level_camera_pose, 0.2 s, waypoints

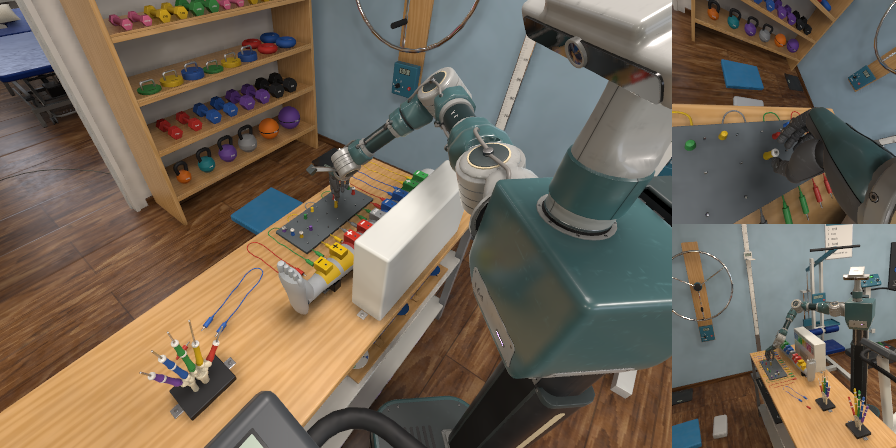R -6 743 949, 0 100 0, -16 0 99, 22, tips 15 28 124, 21 66 125, 4 66 125, -13 65 122, -28 68 109. Base. Camera 1577, 0 68 73, 100 1 0
R499686487500600500484500599022t500500500i500500500m500500500r500500500l500500500 B500500500

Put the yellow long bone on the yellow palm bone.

R499688487500600500484500599018t500503500i500497500m500497500r500497500l500497500
